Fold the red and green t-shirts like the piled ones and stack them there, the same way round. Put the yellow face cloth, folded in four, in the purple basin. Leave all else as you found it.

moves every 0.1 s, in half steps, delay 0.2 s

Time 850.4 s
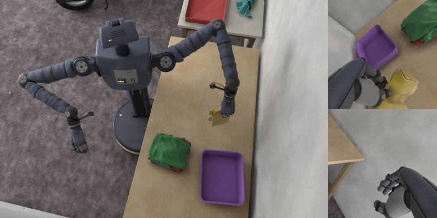C563 R382852367508595470526469408020t515529624i521565626m504565625r487565621l473566609e305799448 L579842417502599513514486598004t517467625i521448626m506449627r487452622l472451609e567764506

L498500531 B516500500
L500500532 B516500500
L499500534 B516500500
L498498531 B516500500
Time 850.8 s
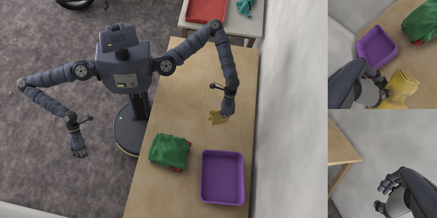C563 R383852360508595470526469408020t515529624i521565626m504565625r487565621l473566609e305799441 L579842417502599513514487598004t517467625i521448626m506449627r487452622l472451609e564763505

L498498531 B516500500
L499500530 B515500500
L498500527 B514500500
L498500527 B513500500
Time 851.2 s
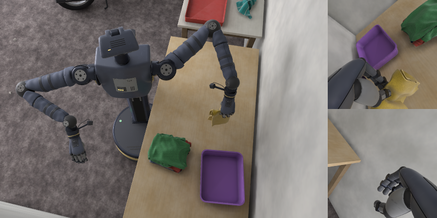C563 R383852353508595470526469408020t515529624i521565626m504565625r487565621l473566609e306799434 L579842417502599513514486598004t517467625i521448626m506449627r487452622l472451609e560762503

L499500525 B512500500
L499500521 B510500500
L500498516 B509500500
L498498515 B508500500
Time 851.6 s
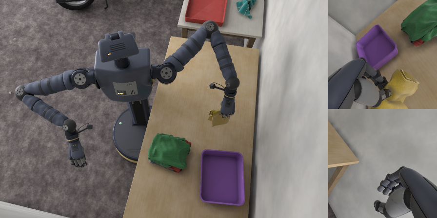C563 R383852348508595470526469408020t515529624i521565626m504565625r487565621l473566609e306799429 L579842417502599514514486598004t517467625i521448626m506449627r487452622l472451609e557762502

L499500513 B506500500
L499500509 B504500500
hold
hold
